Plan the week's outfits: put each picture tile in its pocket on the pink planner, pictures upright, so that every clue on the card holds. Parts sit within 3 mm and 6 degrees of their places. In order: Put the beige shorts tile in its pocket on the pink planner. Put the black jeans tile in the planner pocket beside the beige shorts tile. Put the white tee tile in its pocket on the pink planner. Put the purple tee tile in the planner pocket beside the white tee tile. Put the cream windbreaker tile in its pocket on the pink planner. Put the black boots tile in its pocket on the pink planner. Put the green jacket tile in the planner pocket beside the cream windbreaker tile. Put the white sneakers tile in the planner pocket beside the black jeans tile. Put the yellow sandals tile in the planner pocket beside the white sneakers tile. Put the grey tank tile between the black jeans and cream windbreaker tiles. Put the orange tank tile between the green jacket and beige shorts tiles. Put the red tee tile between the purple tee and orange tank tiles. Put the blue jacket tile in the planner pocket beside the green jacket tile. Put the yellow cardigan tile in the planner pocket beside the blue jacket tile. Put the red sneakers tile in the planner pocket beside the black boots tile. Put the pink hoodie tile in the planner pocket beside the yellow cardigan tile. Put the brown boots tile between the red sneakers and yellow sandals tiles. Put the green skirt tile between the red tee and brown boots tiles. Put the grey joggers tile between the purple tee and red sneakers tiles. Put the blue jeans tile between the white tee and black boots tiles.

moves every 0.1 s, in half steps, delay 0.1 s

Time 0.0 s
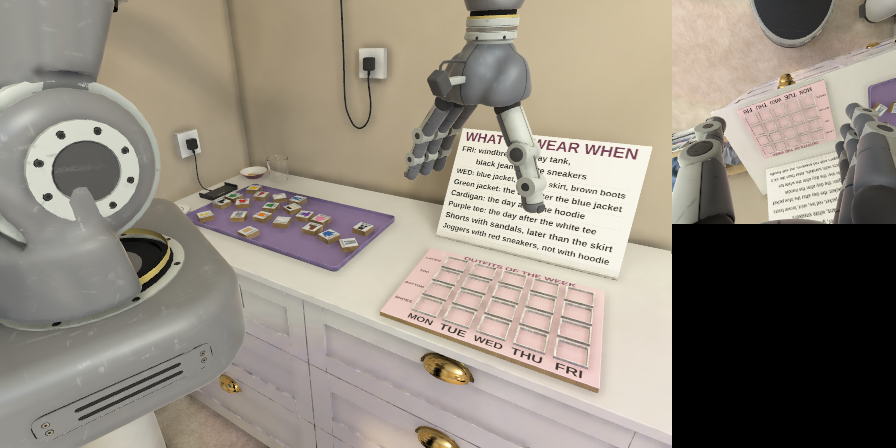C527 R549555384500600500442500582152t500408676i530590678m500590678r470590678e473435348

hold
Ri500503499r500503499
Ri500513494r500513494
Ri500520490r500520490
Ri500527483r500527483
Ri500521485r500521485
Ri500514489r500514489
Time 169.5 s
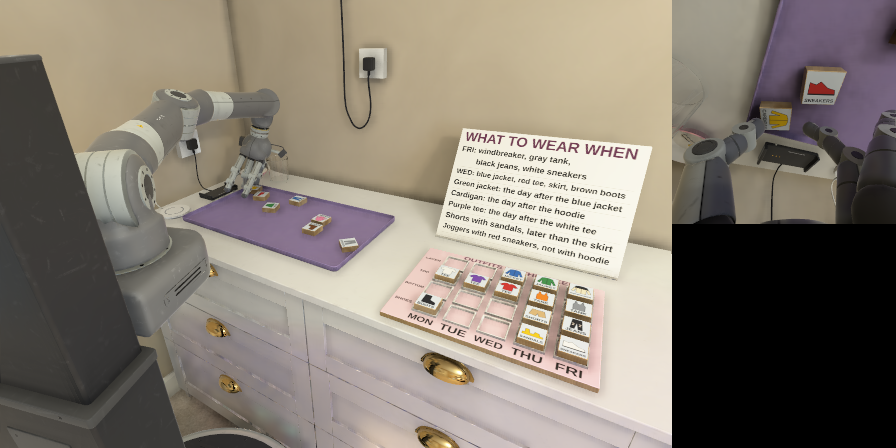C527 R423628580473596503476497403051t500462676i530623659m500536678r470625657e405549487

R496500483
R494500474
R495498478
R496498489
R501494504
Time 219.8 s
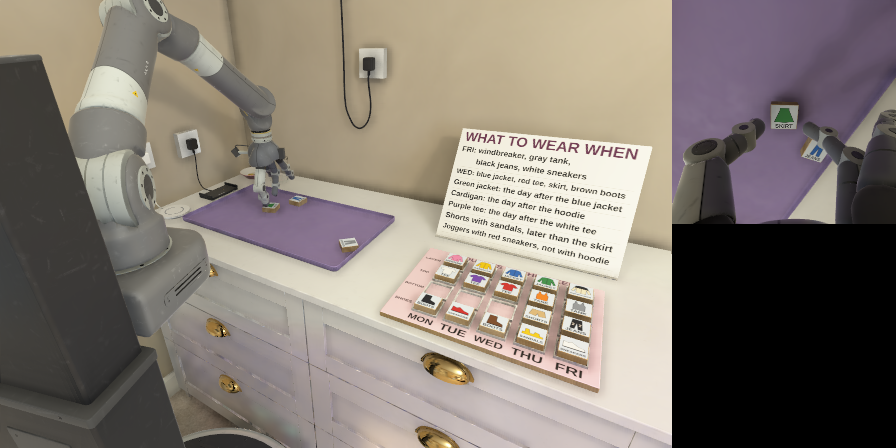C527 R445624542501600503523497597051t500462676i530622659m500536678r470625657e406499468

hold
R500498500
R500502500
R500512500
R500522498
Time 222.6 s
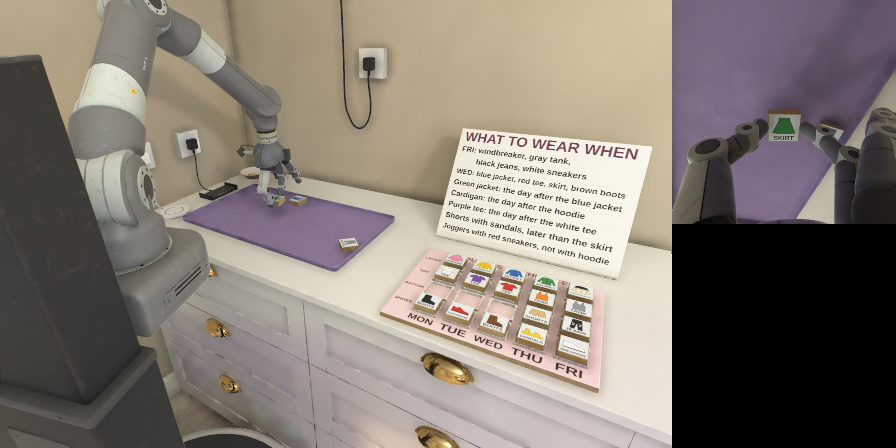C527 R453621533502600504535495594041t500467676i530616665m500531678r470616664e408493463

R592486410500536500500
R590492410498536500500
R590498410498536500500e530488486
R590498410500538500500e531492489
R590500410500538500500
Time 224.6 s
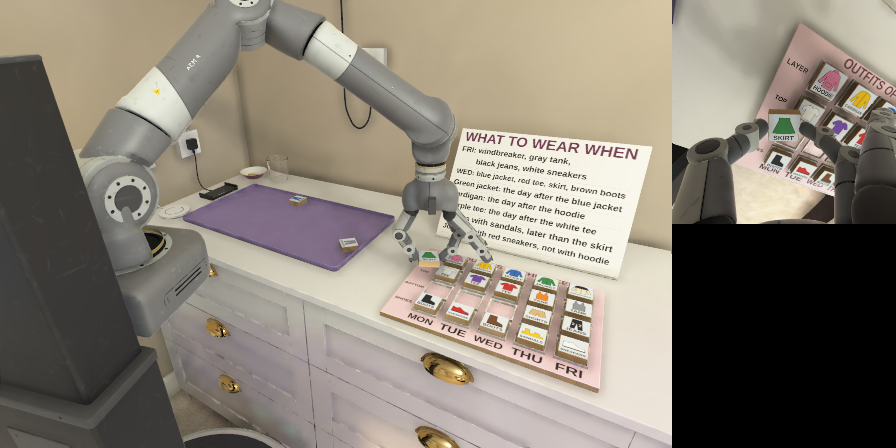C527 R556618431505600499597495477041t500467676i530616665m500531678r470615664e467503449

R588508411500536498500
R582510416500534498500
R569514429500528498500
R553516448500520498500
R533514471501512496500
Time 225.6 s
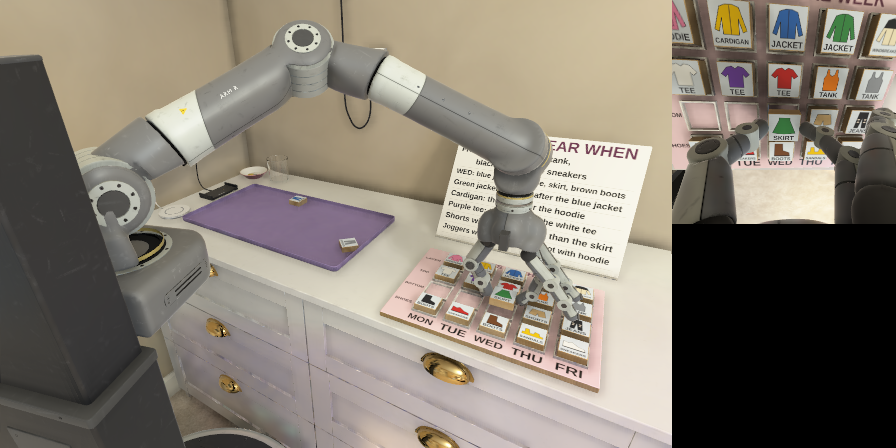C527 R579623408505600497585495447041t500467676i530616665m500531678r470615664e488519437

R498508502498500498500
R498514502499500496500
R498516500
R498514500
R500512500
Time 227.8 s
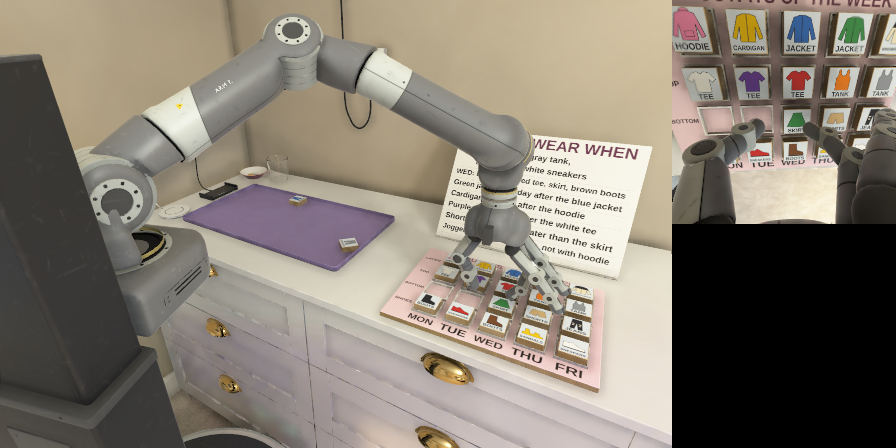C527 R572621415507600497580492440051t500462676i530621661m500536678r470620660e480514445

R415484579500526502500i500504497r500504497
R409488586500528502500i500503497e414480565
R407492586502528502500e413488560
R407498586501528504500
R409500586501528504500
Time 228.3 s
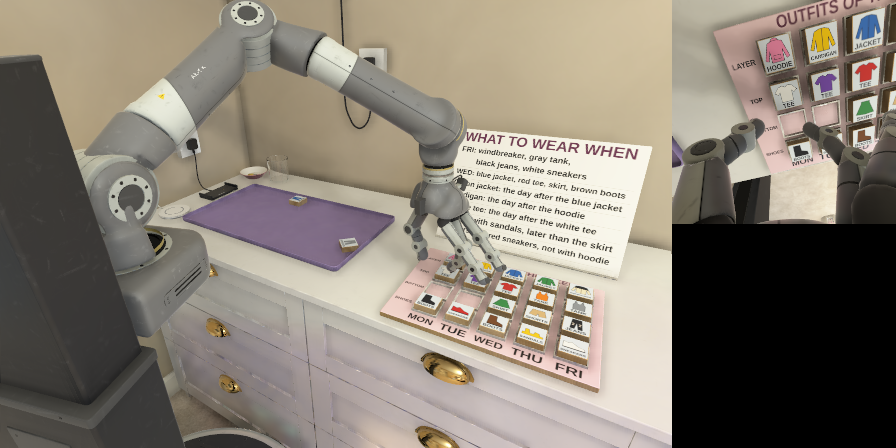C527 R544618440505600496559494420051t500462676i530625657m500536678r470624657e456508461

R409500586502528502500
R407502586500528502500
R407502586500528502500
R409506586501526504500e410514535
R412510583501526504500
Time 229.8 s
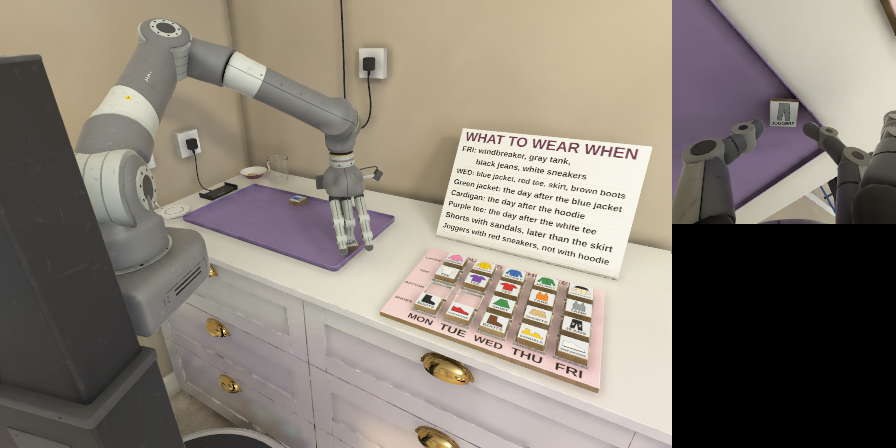C527 R503624478501600496520496402051t500462676i530625657m500536678r470624657e412514477

R500522500500502500500
R500528500
R500526500
R500518498
R500510500
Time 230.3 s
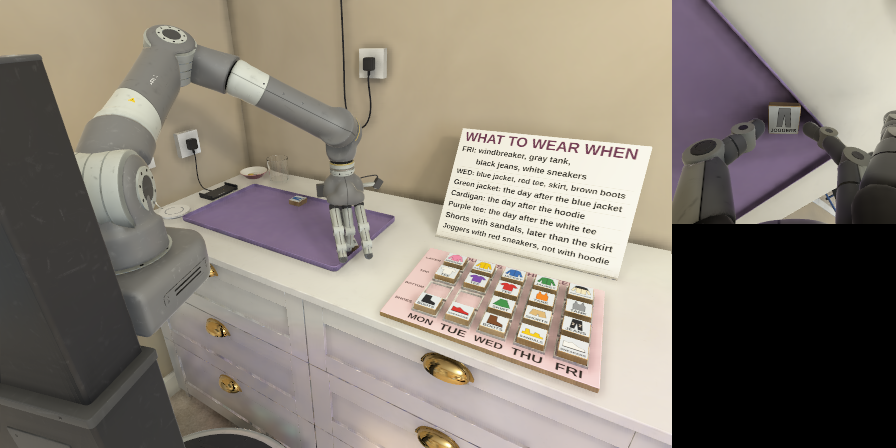C527 R503630477501600496519496402051t500462676i530625657m500536678r470624657e414518479

hold
R500502500
hold
R500500500
Rt500504500m500496500
Rm500495500
Rt500504500
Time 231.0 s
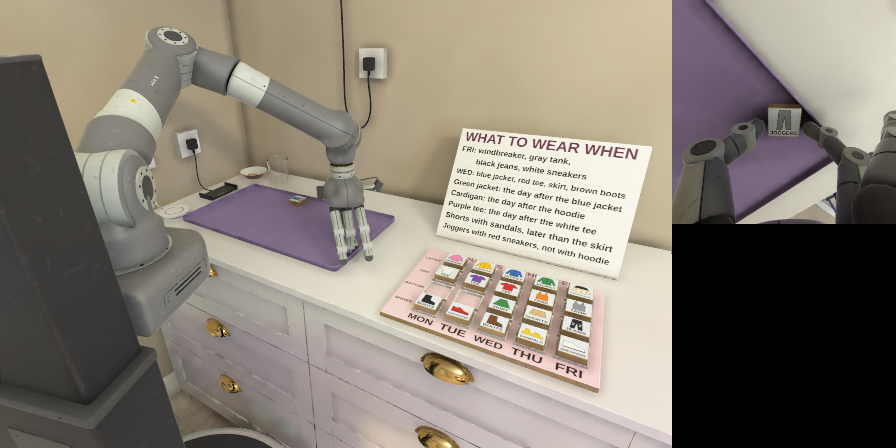C527 R503631478501600496519496402048t500463676i530625657m500534678r470624657e414518479

Rt500504500m500495500
Rt500504500m500495500
Rt500500501m500499500
R500498500t500501500i500497503m500498499r500497502
R500492500i500494505r500496504
R500482498t500503499i500494505m500496499r500494505
R508472492500498502500r500495504e503488495
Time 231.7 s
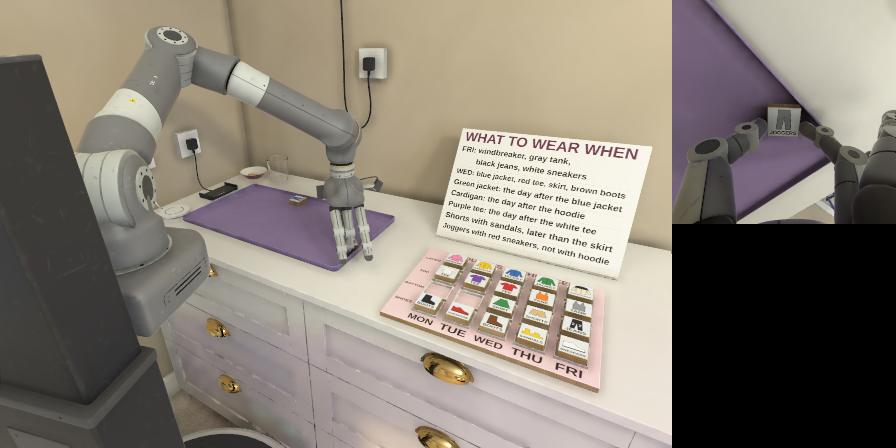C527 R503629477501600496519496402041t500466676i530620661m500531678r470621661e413517478

R516466483500494502500i500497503
R532468466500488500500i500497502r500497502
R548470451500482500500
R567476431500474500500i500501499
R582482418500470500500t500502501i500511491m500499501r500509493
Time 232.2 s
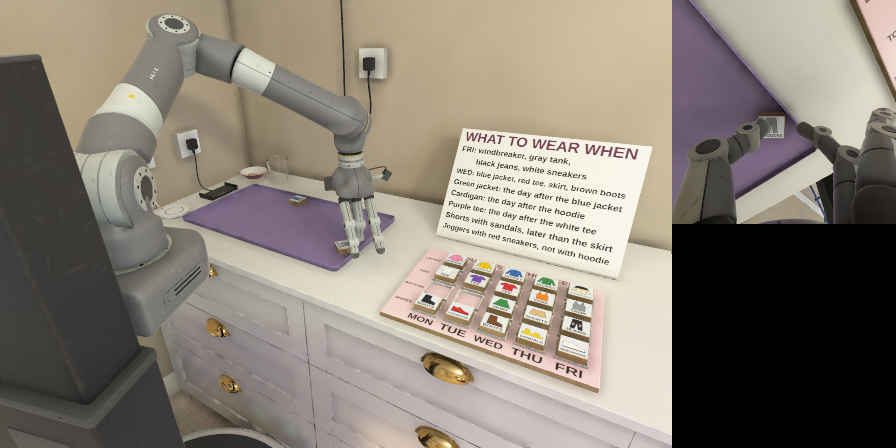C527 R512621469501600497530496405036t500468675i530613667m500527677r470616664e424509474

R586486411498468500500t500504501m500497501
R586490411498468500500m500496501
R585496413500466498500t500505500m500495500e590494463
R578500419500470498500t500506500m500495500e580500465
R543500454498484498500t500506500m500495500e544500479
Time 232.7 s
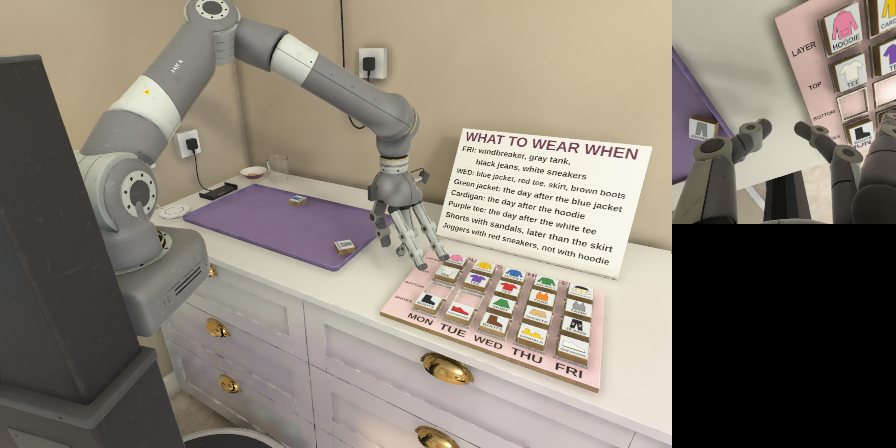C527 R537619442502600497561496421025t500474676i530625657m500522678r470625657e449506464

R511498488t500505500m500495500
Rt500505500m500495500
Rt500505500m500495500
Rt500505500m500495500
R500500500500500500500t500505500m500494500
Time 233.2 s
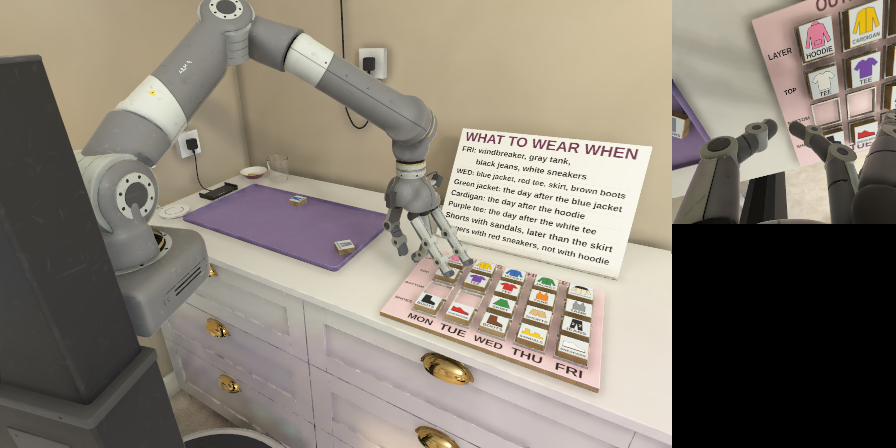C527 R539618441503600496562495422012t500480676i530625657m500516678r470625657e450506463

Rt500505500m500494500
Rt500505500m500494500
R498498502t500496500m500507500
R492494508500502500500t500486500m500517500
R484490517500504500500t500478500m500525500
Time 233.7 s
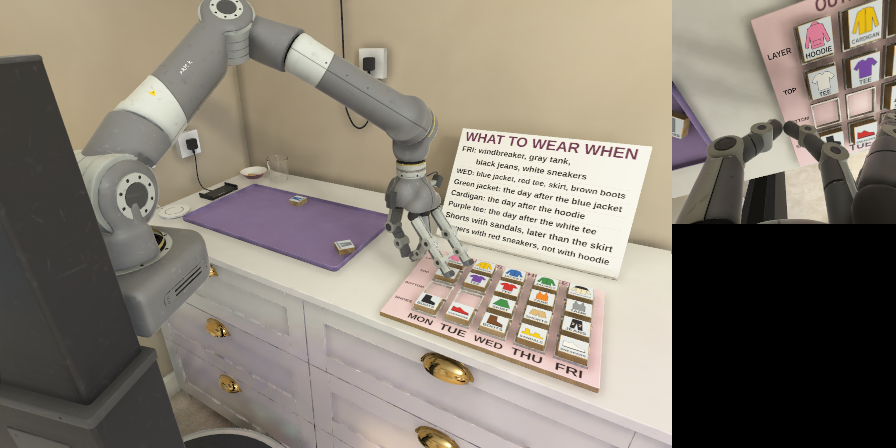C527 R538618442503600496562495421012t500481676i530625657m500516678r470625657e449505463

R471490528500508500500t500481500m500520500
R457492544500514500500
R441494561500518500500
R428498572500522502500
R424498575502522502500
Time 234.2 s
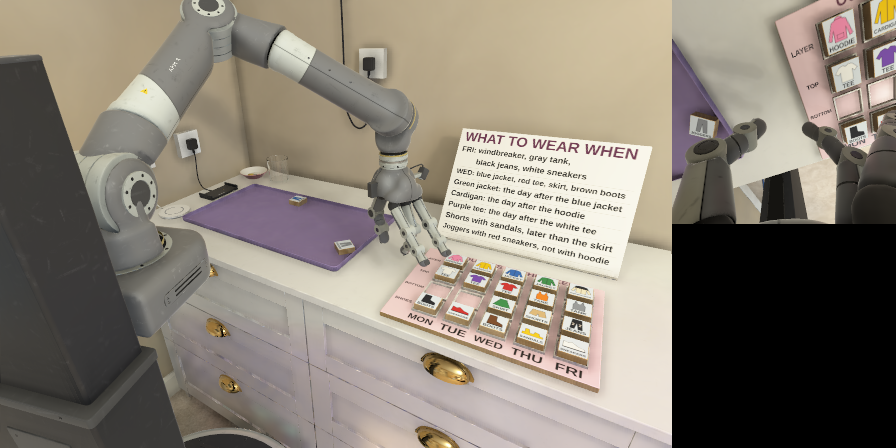C527 R525616455503600496549495413050t500463676i530625657m500536678r470625657e434505469

R424500575502522502500t500499500e421512525
R428500574500522500500
R431502571500520502500
R444502557502516502500
R460500540502512502500
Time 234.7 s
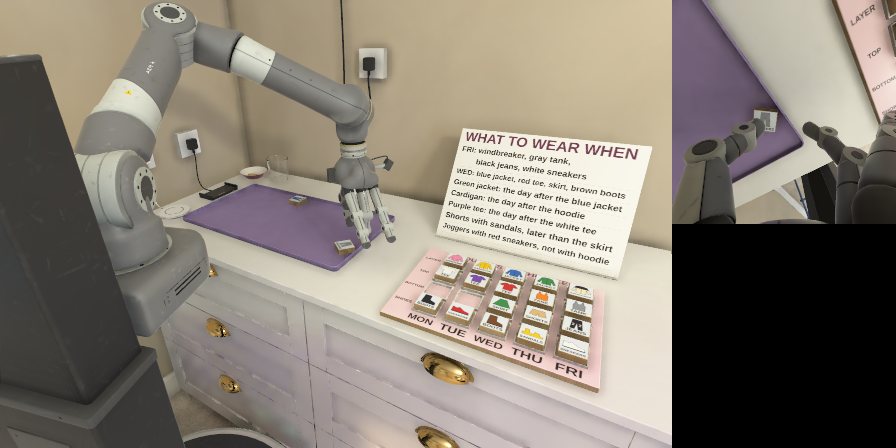C527 R507616473502600496533496406051t500462676i530625657m500536678r470625657e414508474

R474500525500508500500
R486500515500504500500
R494500507
hold
hold
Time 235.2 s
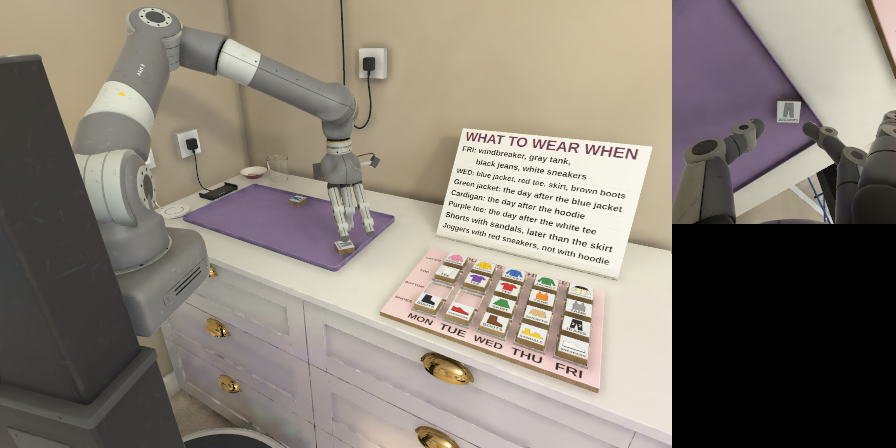C527 R502616478501600496528496404051t500462676i530625657m500536678r470625657e410509474

R500522498
R500540498
R500538498
R500524500
hold
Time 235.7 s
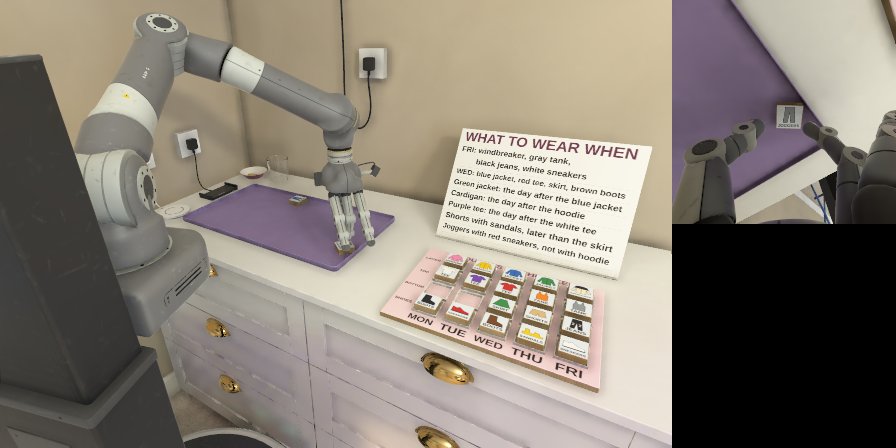C527 R502623478501600496528496404051t500462676i530625657m500536678r470625657e412512476

R500502500
hold
hold
R500512500
R500524498
R500524498
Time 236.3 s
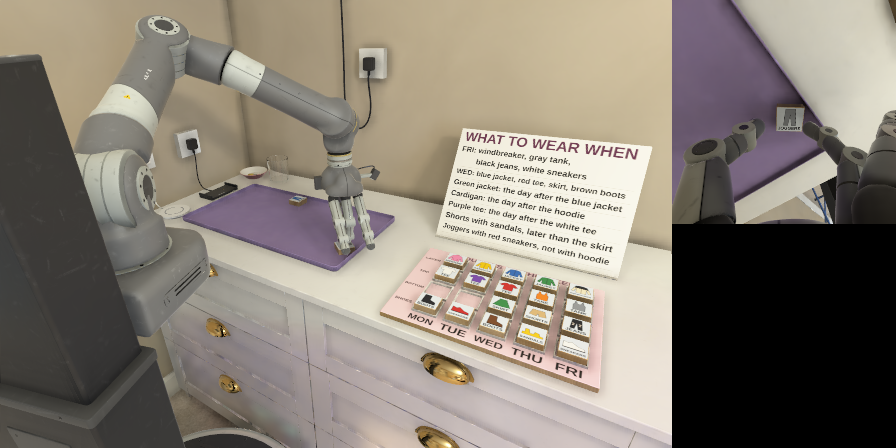C527 R502625478501600496528496404051t500462676i530625657m500536678r470625657e412514477

R500516500
R497508503502500500500
R496502507
R497500512
R496500516
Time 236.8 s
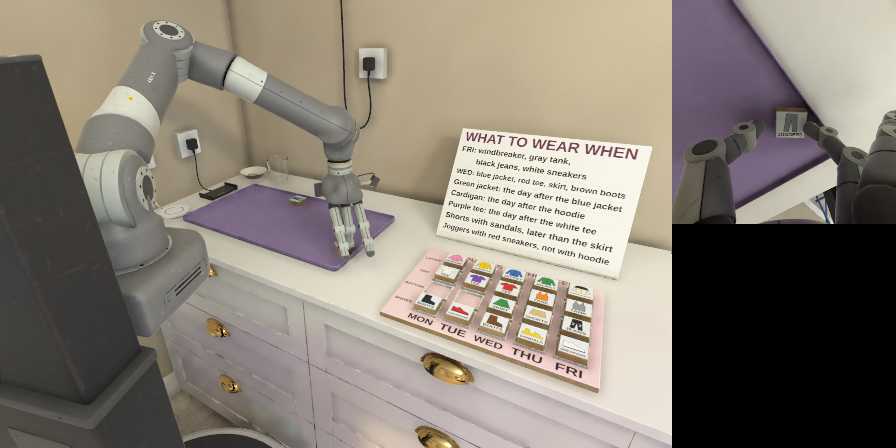C527 R501628479501600497528497404051t500462676i530625657m500536678r470625657e412515478

R495502513
R496500507
R500494498e498504502
R505488489e500498498
R505488485
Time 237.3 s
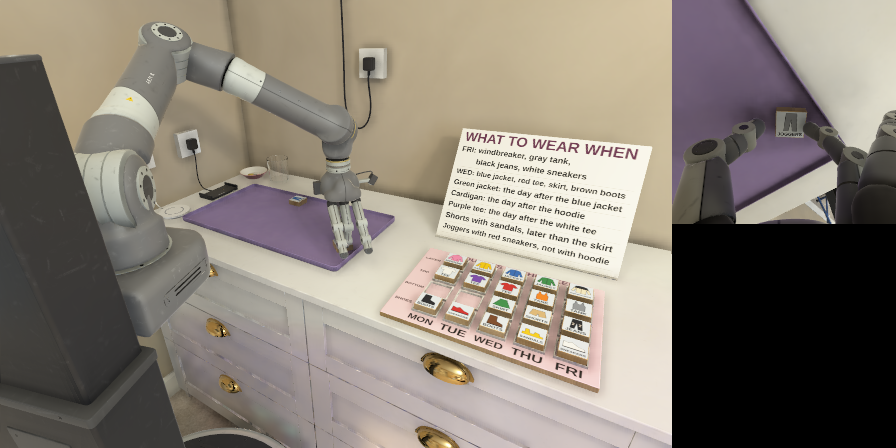C527 R501628480501600497528497404051t500462676i530625657m500537678r470625657e411516478

R505490487
R502494492
hold
hold
hold
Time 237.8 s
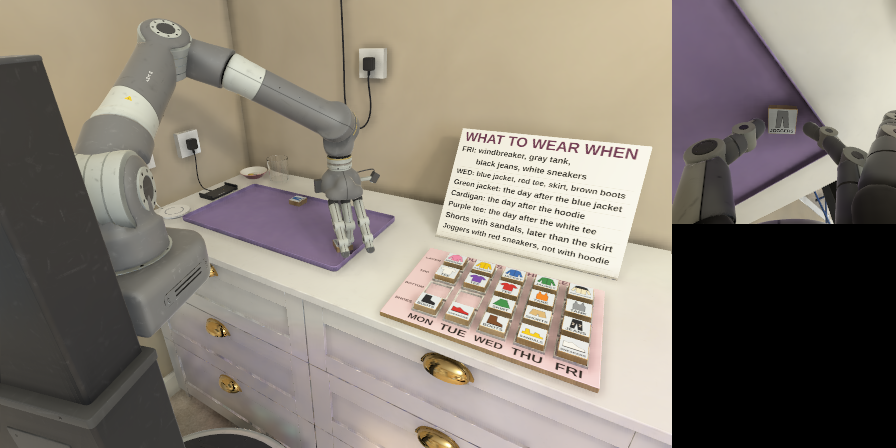C527 R502626478501600497528497404051t500462676i530625657m500537678r470625657e412514477

R500508500
R500516502
R498518502
R498516502
R500512500
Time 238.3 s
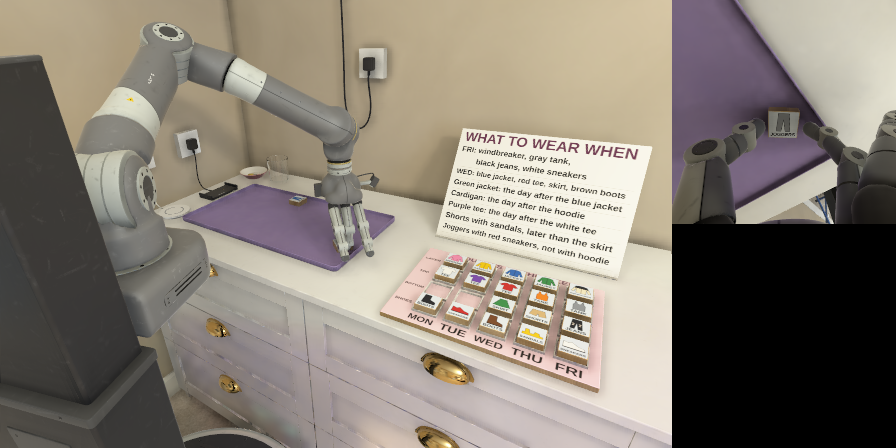C527 R501629478501600497528497404051t500462676i530625657m500537678r470625657e412516478

R500508500
R500504500
hold
hold
Rt500506500m500494500
hold
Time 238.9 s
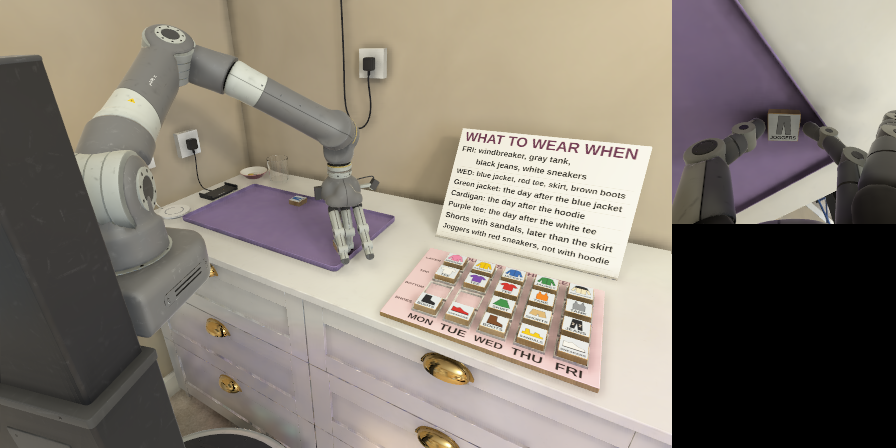C527 R501630478501600497528497404049t500463676i530625657m500535678r470625657e413517478

Rt500506500m500494500
Rt500506500m500494500
Rt500502499i500499500m500497499
Rt500502499i500498502m500496499r500498502
R500496500i500497503r500496503
R500488500i500494505m500497499r500496503
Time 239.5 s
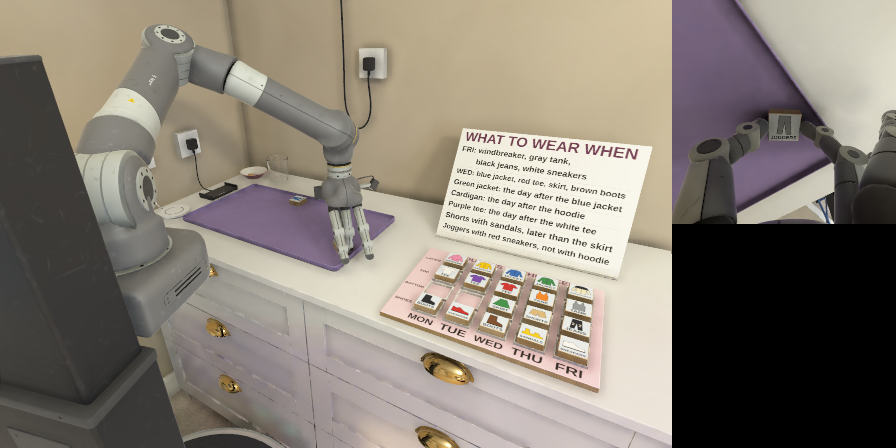C527 R501630478501600497528497404041t500467676i530624658m500531678r470624658e413517478

R503476495i500497503r500497502
R511468488500496500500i500498502r500495504
R526466475498492500500i500498502
R542468460498486500500i500499500
R560472444500480502500
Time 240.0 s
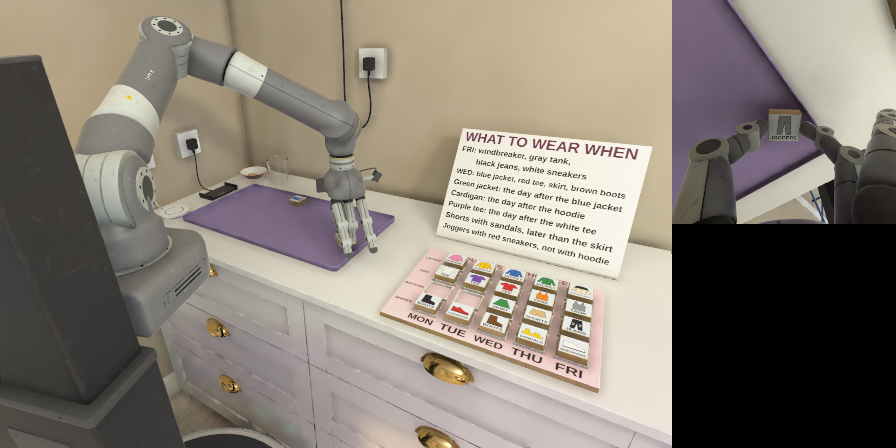C527 R505623474501600496532496405041t500467676i530619662m500531678r470616664e416511475

R578476425500476500500
R589484415500472500500i500498502
R590490412498470500500e592488472
R590494412498472500500e591496469
R590496412500472498500e592498463
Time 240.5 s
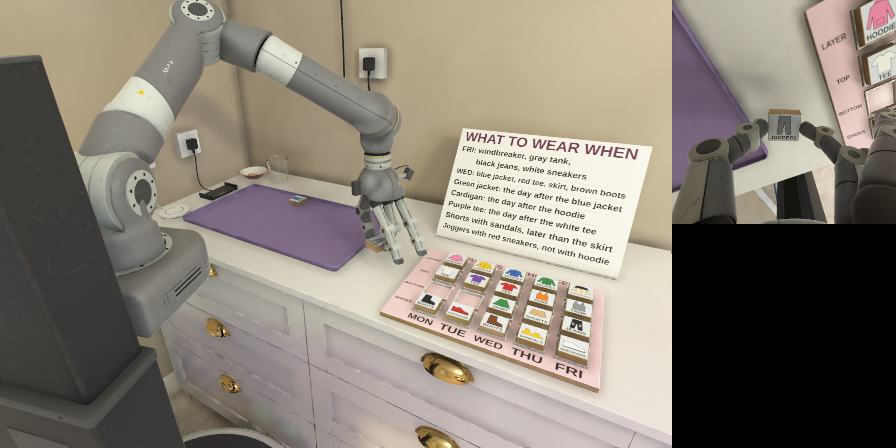C527 R528618453502600496555496417041t500467676i530617664m500531678r470616664e441506467

R590500412500470498500i500501499
R589502413498470498500
R589504415498472498500
R586508417500474498500i500499501
R576514425500476498500
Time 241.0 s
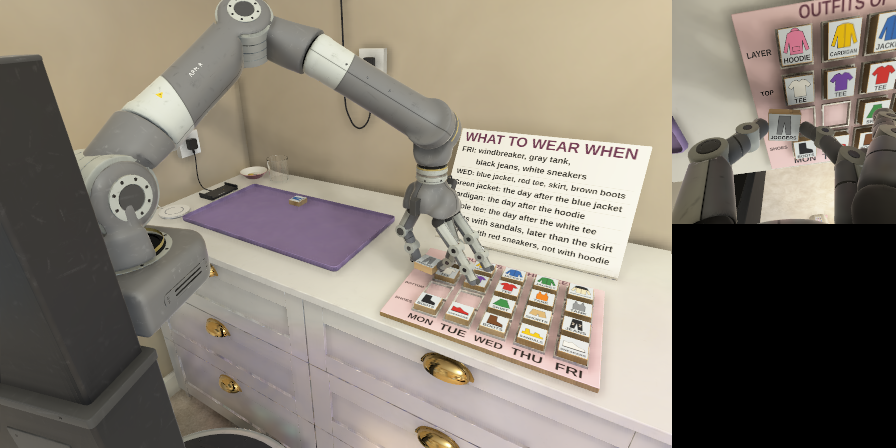C527 R553619429503600497576496435041t500467676i530617663m500531678r470616664e467508453

R561516440498480498500
R542514460499486496500i500501499
R524510477501492496500
R510506490
Ri500499500
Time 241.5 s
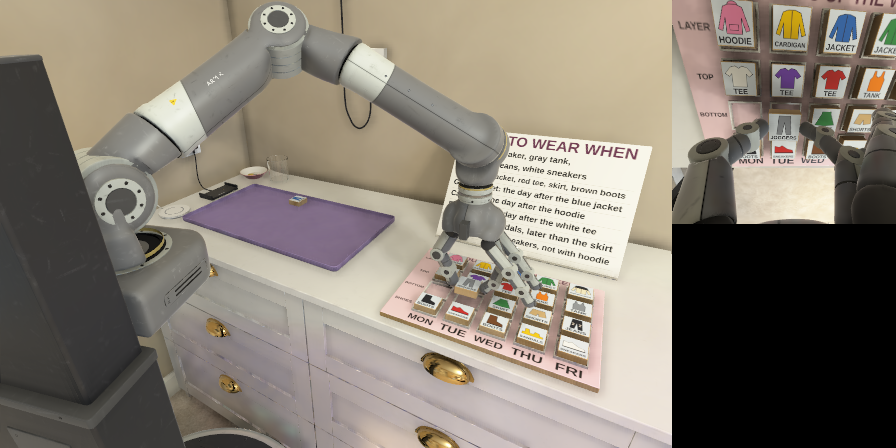C527 R565623416504600497585495447041t500467676i530617663m500531678r470616664e477511446

hold
hold
hold
R500508500498500500500
R500516502
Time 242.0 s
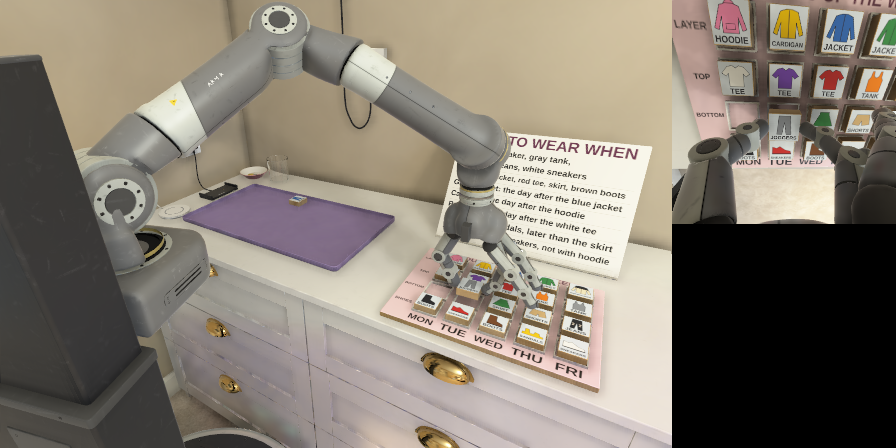C527 R565623416505600497585494447041t500467676i530615664m500531678r470616664e477512446

R498518502
R498514500
R498512500
R500510500
R500506500
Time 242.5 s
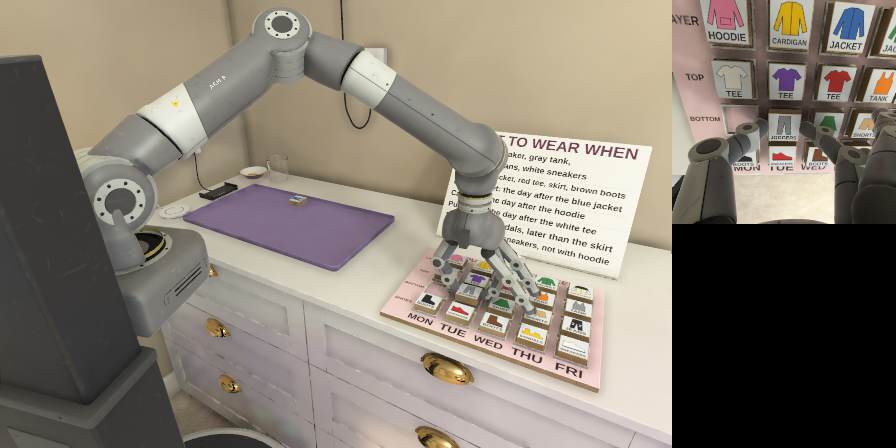C527 R565627417505600496585494447041t500467676i530615664m500531678r470616664e478514447

R500502500
Re498506508
hold
hold
hold
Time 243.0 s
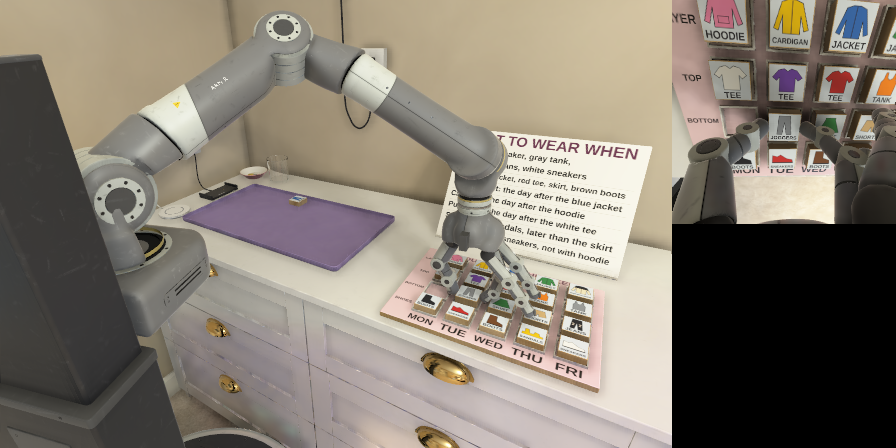C527 R565628417505600496585494447041t500467676i530615664m500531678r470616664e478514448

R500502500t500501500
Rm500499500
R500500500t500499500m500501500
R500498500t500497500m500502500
R500494500t500496500m500504500
R498486502500498500500t500495500m500504500
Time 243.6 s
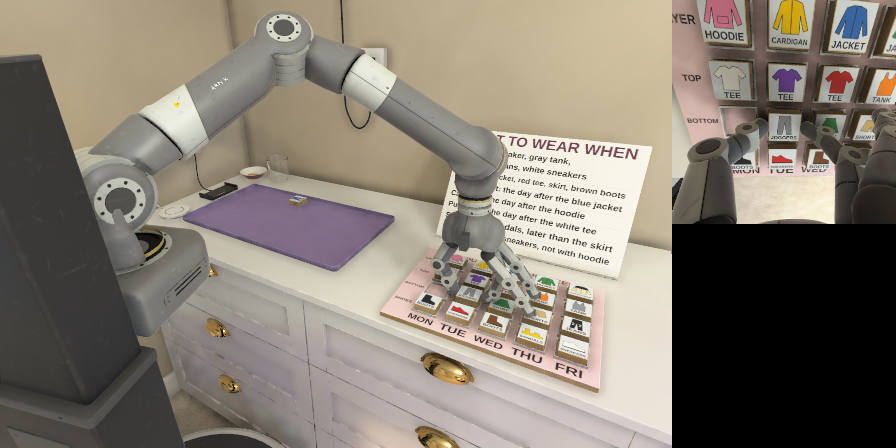C527 R565627417505600497585494447044t500466676i530615664m500533678r470616664e478514447

R492478508500496500500
R485472519500494500500i500504497r500504497
R473472537500488500500i500506495r500506495
R459474554500482500500i500507495r500507494
R442480575500476502500i500505496
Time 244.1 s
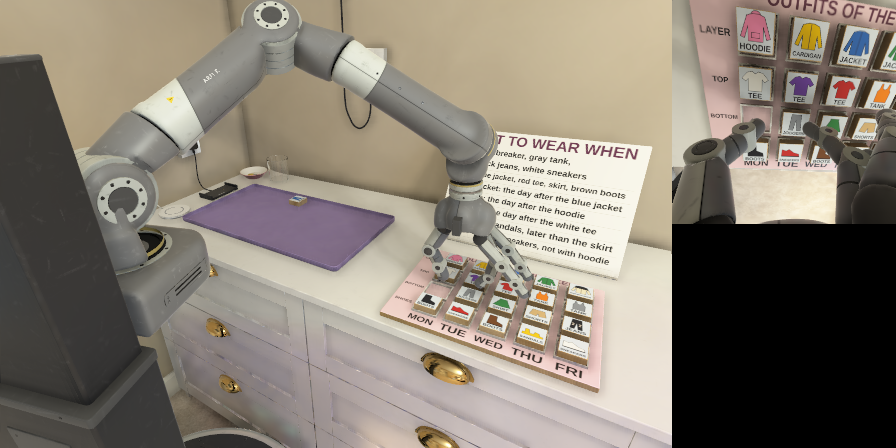C527 R559621424506600497589494455051t500462676i530621660m500536678r470621660e470507450

R432486591500470502500i500503498r500503497
R426490600500468502500r500502498
R427492598500468502500i500501499
R427496598500468502500e431480523
R427500598500468502500e433484524
